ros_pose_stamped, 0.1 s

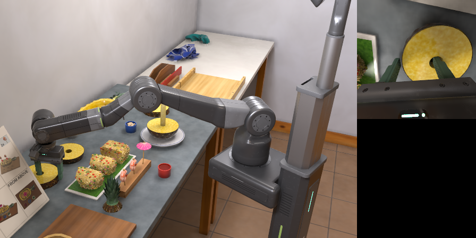R 555 586 873, 0 0 -100, 82 57 0, 69. Base. Camera -619 1257 1807, 57 -68 -47, -75 -66 4
pose: {position: {x: 0.5547, y: 0.5856, z: 0.8731}, orientation: {x: 0.462, y: 0.887, z: -0.002, w: 0.001}}
gripper: {position: 0.0685}
base: {forward: 0.0000, left: 0.0000, turn_left: 0.000}

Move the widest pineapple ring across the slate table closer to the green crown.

pose: {position: {x: 0.5550, y: 0.5855, z: 0.8637}, orientation: {x: 0.462, y: 0.887, z: -0.001, w: 0.001}}
